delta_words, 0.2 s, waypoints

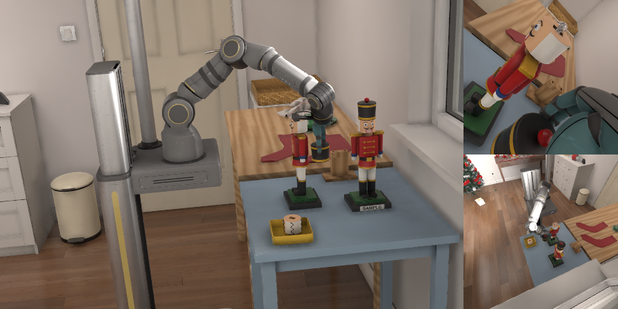R 231 590 1762, 0 100 0, 18 0 98, 49, tips 13 6 105, 18 68 105, 3 67 105. Base. Camera 822, -2 32 95, 100 8 0

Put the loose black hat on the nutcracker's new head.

R left 11 up 66 away 13 ccw 16 close 15t501523497i499486498m501491498 B500500500
